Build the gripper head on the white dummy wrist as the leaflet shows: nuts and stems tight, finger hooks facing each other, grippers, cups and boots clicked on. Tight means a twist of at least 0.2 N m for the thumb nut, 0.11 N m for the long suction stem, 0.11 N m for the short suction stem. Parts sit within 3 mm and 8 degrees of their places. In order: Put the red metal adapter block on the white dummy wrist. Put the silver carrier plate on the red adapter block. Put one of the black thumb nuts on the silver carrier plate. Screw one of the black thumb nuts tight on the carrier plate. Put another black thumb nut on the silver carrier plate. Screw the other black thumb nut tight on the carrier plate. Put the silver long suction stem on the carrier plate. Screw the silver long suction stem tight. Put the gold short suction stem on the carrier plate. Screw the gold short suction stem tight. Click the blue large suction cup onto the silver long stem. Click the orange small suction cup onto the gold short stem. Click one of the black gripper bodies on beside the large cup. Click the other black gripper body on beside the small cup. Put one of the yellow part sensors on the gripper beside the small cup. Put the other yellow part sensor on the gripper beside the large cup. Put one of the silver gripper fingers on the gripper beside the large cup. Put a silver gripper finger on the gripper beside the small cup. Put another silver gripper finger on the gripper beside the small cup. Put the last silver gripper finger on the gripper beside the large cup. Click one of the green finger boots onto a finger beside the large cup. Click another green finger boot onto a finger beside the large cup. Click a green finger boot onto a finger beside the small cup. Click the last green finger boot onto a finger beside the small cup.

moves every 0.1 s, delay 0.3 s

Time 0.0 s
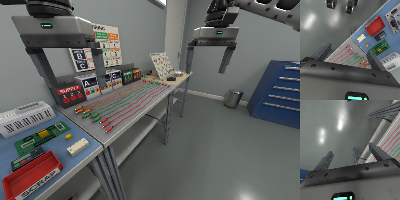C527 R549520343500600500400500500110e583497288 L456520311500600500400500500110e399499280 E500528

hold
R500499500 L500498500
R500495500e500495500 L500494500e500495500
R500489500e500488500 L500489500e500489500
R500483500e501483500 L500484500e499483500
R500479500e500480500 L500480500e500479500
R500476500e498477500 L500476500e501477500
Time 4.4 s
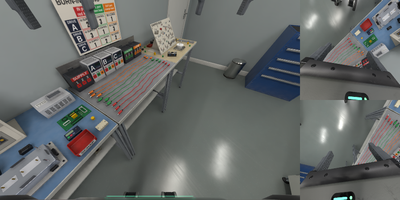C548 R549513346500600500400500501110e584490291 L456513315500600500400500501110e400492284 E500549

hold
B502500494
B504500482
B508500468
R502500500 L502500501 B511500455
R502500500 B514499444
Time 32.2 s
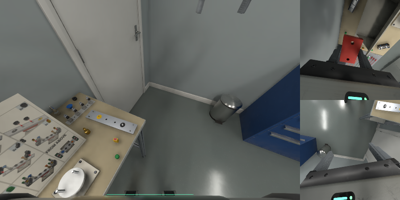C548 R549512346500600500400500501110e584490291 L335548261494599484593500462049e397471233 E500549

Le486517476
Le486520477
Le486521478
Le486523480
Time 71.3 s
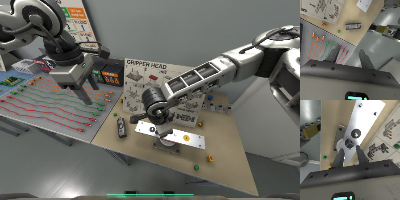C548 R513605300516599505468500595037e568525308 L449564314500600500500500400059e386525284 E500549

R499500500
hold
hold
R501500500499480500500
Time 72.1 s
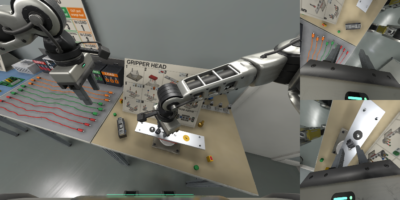C548 R513606300500600500449500586037e581527305 L449564314500600500500500400059e386525284 E500549

R500500500500452500500
R500500500500452500500
R500500500500452500500
R500500500500453500500e498494500
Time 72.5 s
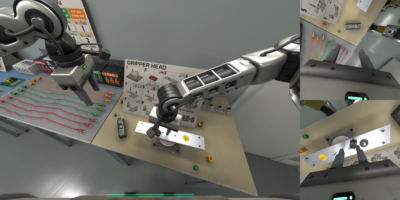C548 R513606300500600500405500532037e580526305 L449565314500600500500500400059e386525284 E500549

R500501500500453500500
R500500500500452500500
R500500500500452500500e497493501
R500500499500452500500
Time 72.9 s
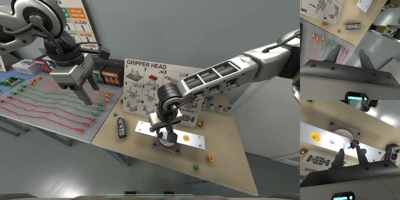C548 R513605300500600500408500462037e580523305 L449564314500600500500500400059e386524284 E500549

R500500500500456500500
R500500500500472500500
R500500501
hold
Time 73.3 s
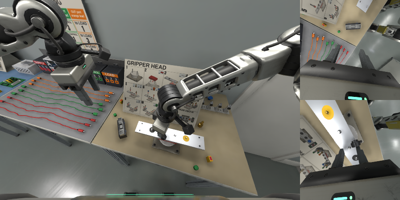C548 R513606300500600500455500411037e579522305 L449565314500600500500500400059e386525284 E500549

R500500500500500500463
hold
hold
hold
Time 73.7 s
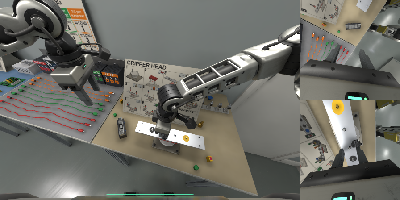C548 R513606300500600500471500404037e578521305 L449565314500600500500500400059e386525284 E500549

R500500500500504500500
R500500500500523500500
R500500500500543500500
R500500500500552500500
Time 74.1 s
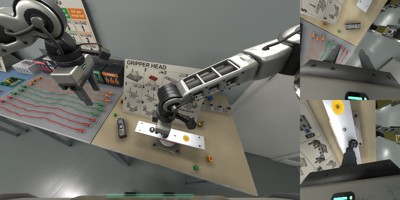C548 R513606300500600500470500405000e578521305 L449565314500600500500500400059e386525284 E500549

R500500500500553500500e501503500
R500500500500554500500
R500500500500554500500
R501501500500554500500
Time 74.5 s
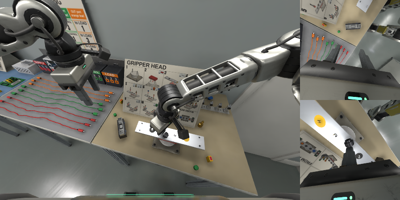C548 R513606300500600500420500440000e579523305 L449565314500600500500500400059e386525284 E500549

R500501500500553500500e501502500
R500500500500553500500
R500500500500554500500
R500500500500554500500
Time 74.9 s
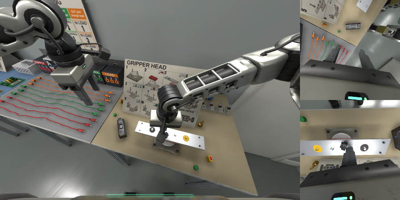C548 R513607300500600500401500516000e580525305 L449565314500600500500500400059e386525284 E500549

R500500500500554500500
R500500500500554500500
R500500500500554500500e502504499
R500500500500554500500
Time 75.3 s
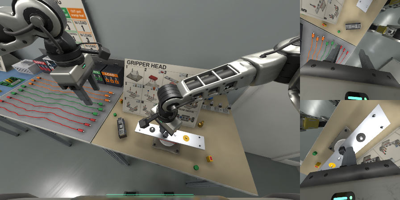C548 R513606300500600500443500582000e581527305 L449564314500600500500500400059e386525284 E500549

R500500500500554500500
R500500500500553500500
R500500500500553500500e502506499
R500501500500554500500
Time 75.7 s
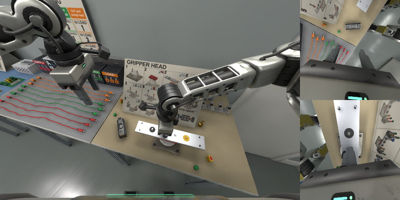C548 R513606300500600500521500598000e582529304 L449564314500600500500500400059e386525284 E500549

R500500500500554500500
R500500500500554500500e501505499
R500500500500554500500
R500500500500554500500
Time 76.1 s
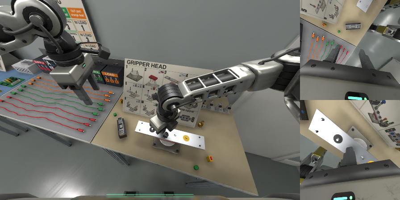C548 R513606300500600500585500553000e583532304 L449564314500600500500500400059e386525284 E500549

R500500500500553500500
R500501500500553499500
R500501500500554499500e500505500
R499500500500554500500
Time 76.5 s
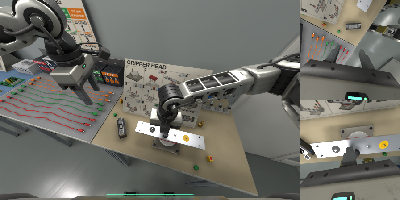C548 R513606300499600500597501475000e584536303 L449564314500600500500500400059e386525284 E500549

R500500500500550500500
R500500500500531500500
R500500500500511500500
hold
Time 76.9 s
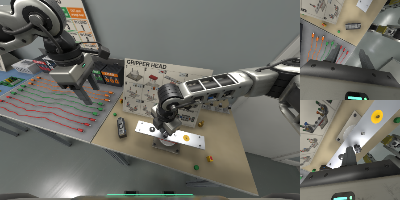C548 R513606300500600500550500413000e584538303 L449564314500600500500500400059e386525284 E500549

R500500500500500500500
R500500500500500500536
hold
hold
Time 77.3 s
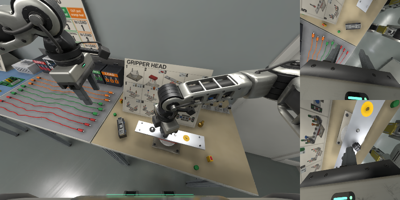C548 R513606300500600500533500405000e584540302 L449564314500600500500500400059e386525284 E500549

hold
R500500500500496500500
R500500500500477500500
R500500500500457500500
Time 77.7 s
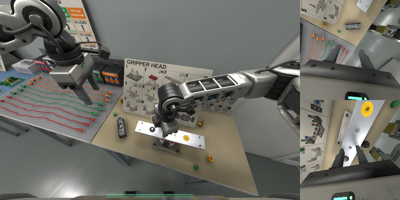C548 R513606300500600500532500405036e584540302 L449564314500600500500500400059e386525284 E500549

R500500500500448500500e498490502
R500500500500447500500
R500500500500447500500
R500500500500446500500
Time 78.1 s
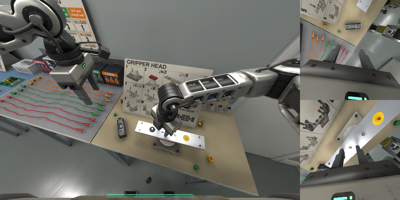C548 R513606300500600500569500428036e584539303 L449564314500600500500500400059e386525284 E500549

R500500500500446500500e497490502
R500500500500446500500
R500500500500446500500
R500500500500446500500
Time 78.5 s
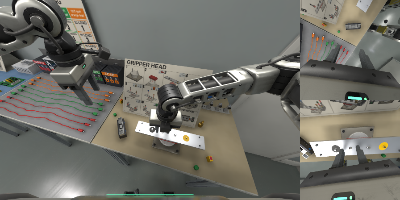C548 R513606300500600500600500500036e583536303 L449564314500600500500500400059e386525284 E500549

R500500500500446500500
R500500500499447500500e498491501
R500500500499447500500
R500500500500446500500
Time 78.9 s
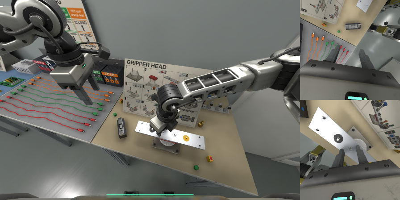C548 R513606300500600500569500572036e582532304 L449564314500600500500500400059e386525284 E500549

R500500500500446500500
R500500500500446500500
R500500500500446501500e498492501
R500500500500446501500
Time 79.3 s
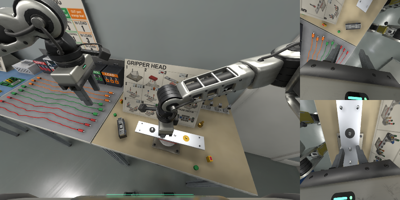C548 R513607300501600500496500600036e581530305 L449565314500600500500500400059e386525284 E500549

R500500500500447500500
R500500500500447500500
R500500500500446500500
R500500500500446500500
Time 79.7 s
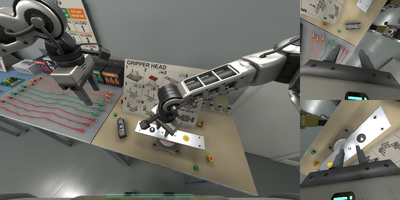C548 R513607300500600500425500566036e581527305 L449565314500600500500500400059e386525284 E500549

R500500500500446500500e496492501
R500500500500446500500
R500499500500446500500
R500500500500446500500
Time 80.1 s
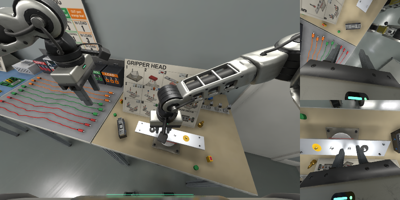C548 R513607300500600500400500491036e580525305 L449565314500600500500500400059e386525284 E500549

R500500500500447500500
R500500500500450500500
R500500500500469500500
R500500500500489500500
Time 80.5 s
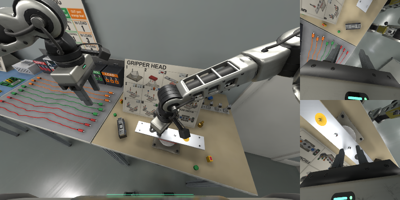C548 R513607300500600500438500422036e579522305 L449565314500600500500500400059e386525284 E500549

hold
R500500500501500500464
hold
hold
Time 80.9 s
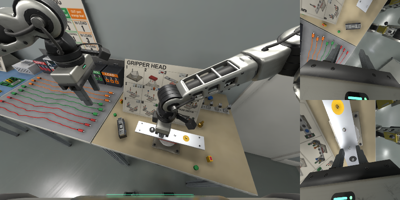C548 R513607300500600500471500404036e579522305 L449565314500600500500500400059e386525284 E500549

hold
R500500500499504500500
R500500500499523500500e499498500
R500500500500543500500
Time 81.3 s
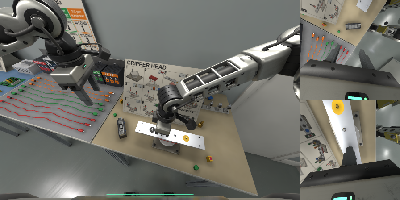C548 R513607300500600501471501404000e579522305 L449565314500600500500500400059e386525284 E500549

R500500500500552500500
R500500500500554500500
R500500500500554500500
R500500500500554500500
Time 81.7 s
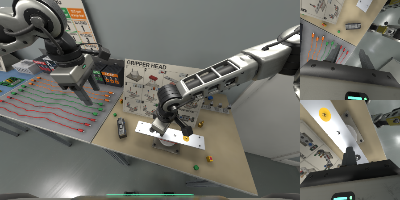C548 R513607300500600500434500425000e578521305 L449565314500600500500500400059e386525284 E500549

R500500500500554500500e501503500
R500500500500554500500
R500500500500554500500
R500501500500555500500
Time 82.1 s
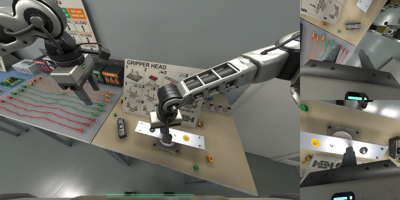C548 R513607300500600500400500497000e580524305 L449564314500600500500500400059e386525284 E500549

R500501500500555500500e502505500
R500500500500554500500
R500500500500554500500
R500501500500554500500
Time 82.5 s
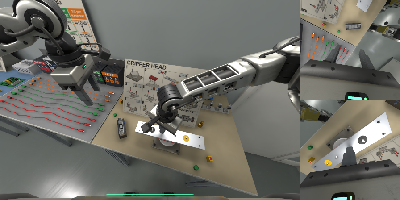C548 R513607300500600500429500571000e580527305 L449565314500600500500500400059e386525284 E500549

R500501500500554500500e502504500
R501500500500554500500
R501500500500554500500
R500501500500554500500
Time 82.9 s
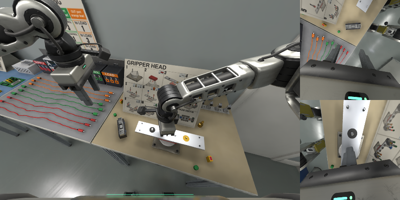C548 R513607300500600500502500600000e581530305 L449565314500600500500500400059e386525284 E500549

R499501500500554500500
R500501500500555500500
R500501500500555500500e502505499
R500501500500554500500
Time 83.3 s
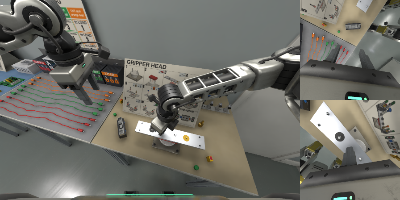C548 R513606300500600500574500567000e582532304 L449564314500600500500500400059e386525284 E500549

R500501500500554500500
R500501500500554500500
R500501500500554500500e501507499
R500501500500554500500
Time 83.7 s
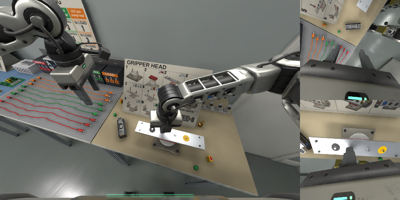C548 R513606300500600500600500492000e583535304 L449564314500600500500500400059e386525284 E500549

R500501500500555500500
R500501500500551500500
R500501500500532500500
hold
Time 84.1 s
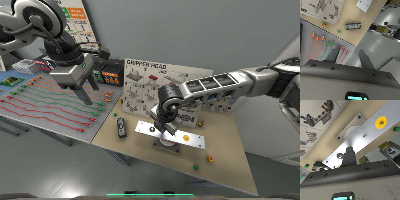C548 R513606300500600500563500422000e584538303 L449564314500600500500500400059e386525284 E500549

hold
hold
R500501500499500500536
hold
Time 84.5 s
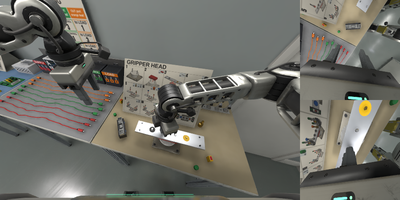C548 R513606300500600501528500404000e584541302 L449564314500600500500500400059e386525284 E500549

R500501500500499500500
hold
R499500500500487500500e499493502
R499500500500466500500
R500499500500452500500
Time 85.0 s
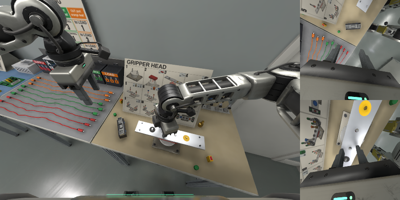C548 R513606300500600500528500404036e584541302 L449564314500600500500500400059e386525284 E500549

R500499500500447501500
R500500500500446501500
R500500500500446500500e498490502
R500500500500446500500
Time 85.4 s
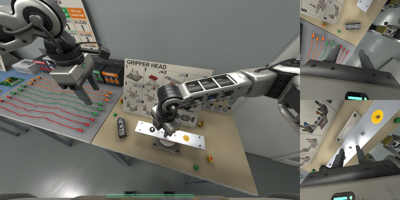C548 R513606300500600500565500424036e584538303 L449564314500600500500500400059e386525284 E500549

R500500500500446500500
R500500500500446500500
R500500500500447500500e497490502
R500500500500447500500
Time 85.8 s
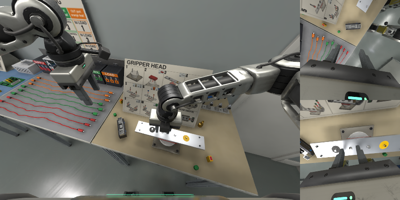C548 R513607300500600500600500495036e583535304 L449564314500600500500500400059e386525284 E500549

R500500500500446500500
R500500500500446500500
R500500500500446500500
R500500500500446500500e497491501
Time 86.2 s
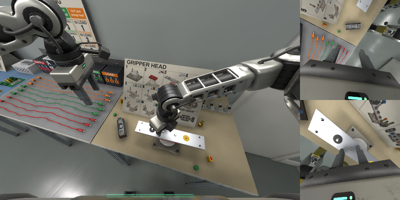C548 R513606300500600500573500569036e582531304 L449564314500600500500500400059e386525284 E500549

R500500500500446500500
R500500500500447500500
R500500500500447500500
R500500500500446500500
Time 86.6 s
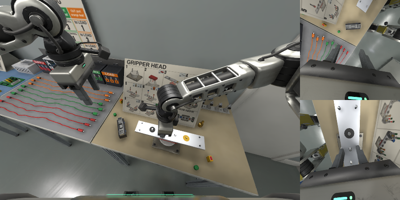C548 R513607300501600500500500600036e581529305 L449564314500600500500500400059e386525284 E500549

R500500500499446500500
R500500500499446500500e498492501
R500500500500446500500
R500500500500446500500
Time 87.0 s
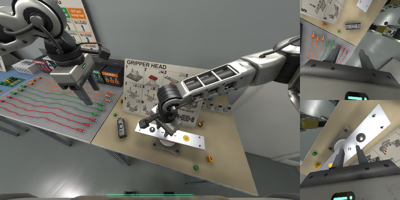C548 R513607300500600501428500569036e580527305 L449564314500600500500500400059e386525284 E500549

R500500500500446500500
R500500501500447500500
R500500500500447500500
R500500500500446500500e497493500
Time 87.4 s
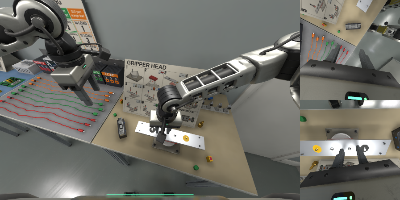C548 R513607300500600500400500496036e579524305 L449565314500600500500500400059e386525284 E500549

R500500500500446500500
R500499500500458500500
R500499500500480500500
R500500500500495500500
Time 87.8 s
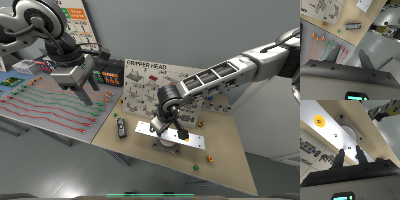C548 R513607300500600500434500425036e578522305 L449564314500600500500500400059e386525284 E500549

hold
R500501500500500500464
hold
R500500500
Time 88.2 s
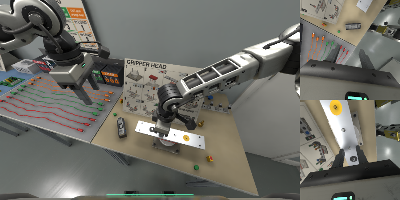C548 R513606300500600500467500406036e578521305 L449564314500600500500500400059e386525284 E500549

hold
hold
hold
R500500499500512500500
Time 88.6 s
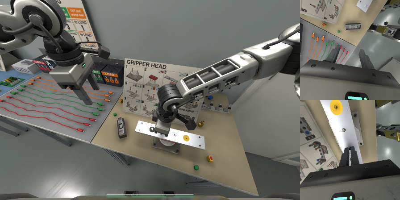C548 R513606300500600500467500406007e578521305 L449564314500600500500500400059e386525284 E500549

R500500499500534500500
R500500499500549500500e502503500
R500500498500554500500
R500500497499555500500
R500500497499555501500e502504500
